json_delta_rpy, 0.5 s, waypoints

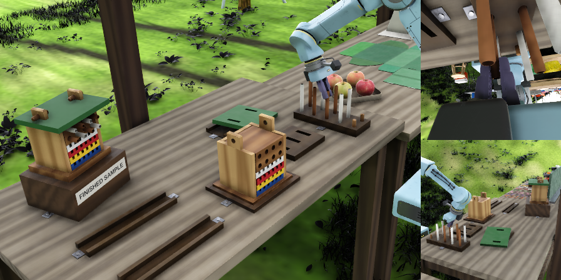R 513 46 113, -43 0 -90, -1 -100 0, 11. Base. Camera -295 1334 771, 64 -60 -47, -71 -70 -8

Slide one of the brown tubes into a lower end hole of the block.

{"arm": {"position": {"x": -0.9, "y": 0.5, "z": 30.5}, "grip": 0.12}, "base": {"forward": 0.0, "left": 0.1, "turn_left": 0.0}}
